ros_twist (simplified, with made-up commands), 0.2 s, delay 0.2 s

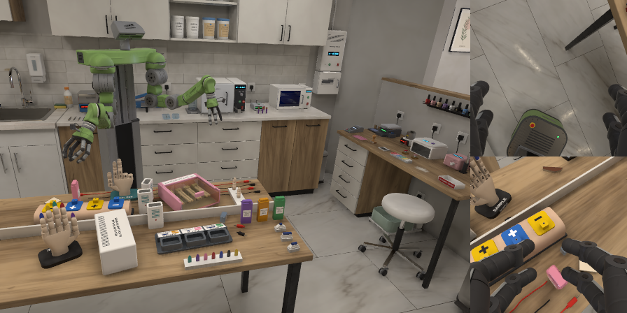R 427 -618 244, 17 -67 -72, -97 -25 -1, 29, tips 19 -22 147, 18 23 147, -18 23 147, -18 -22 147. L 537 280 264, 27 3 -96, 45 -89 10, 126, tips 18 74 147, 18 -74 147, -18 -74 147, -18 74 147. Base. Camera 1806 -1269 836, -54 75 -38, 80 59 5

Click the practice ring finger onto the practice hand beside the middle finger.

right_twist: {linear: {x: 0.007, y: 0.003, z: -0.001}, angular: {x: -0.01, y: 0.01, z: 0.00}}
right_gripper: {position: 0.029}
right_thumb: {thumb_x: 0.000, thumb_y: 0.000, thumb_z: 0.000}
right_index: {index_x: 0.000, index_y: 0.000, index_z: 0.000}
right_middle: {middle_x: 0.000, middle_y: 0.000, middle_z: 0.000}
right_ring: {ring_x: 0.000, ring_y: 0.000, ring_z: 0.000}
left_twist: {linear: {x: 0.007, y: 0.003, z: -0.004}, angular: {x: -0.01, y: 0.01, z: 0.00}}
left_gripper: {position: 0.126}
left_thumb: {thumb_x: 0.000, thumb_y: 0.000, thumb_z: 0.000}
left_index: {index_x: 0.000, index_y: 0.000, index_z: 0.000}
left_middle: {middle_x: 0.000, middle_y: 0.000, middle_z: 0.000}
left_ring: {ring_x: 0.000, ring_y: 0.000, ring_z: 0.000}
cmd_vel: {linear: {x: 0.181, y: 0.087}, angular: {z: 0.49}}
